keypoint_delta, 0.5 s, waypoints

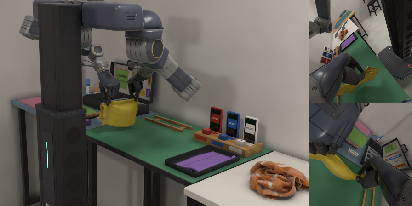R -82 479 1930, 0 100 -1, -64 1 77, 0, tips 16 39 123, 16 53 124, 7 45 63, -10 43 56, -22 42 51. L -201 478 1835, -1 100 1, -64 -1 77, 0, tips 16 -39 123, 17 -54 124, 6 -45 63, -10 -43 56, -22 -42 51. Base. Camera 628, 1 25 97, 100 -2 0

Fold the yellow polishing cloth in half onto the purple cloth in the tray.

R501501501500500500499500499t501510496i502489496m500500500r500500500l501499501 L500501501501501498501501498t501489496i501509497m500500500r501501500l500500500 B500500500
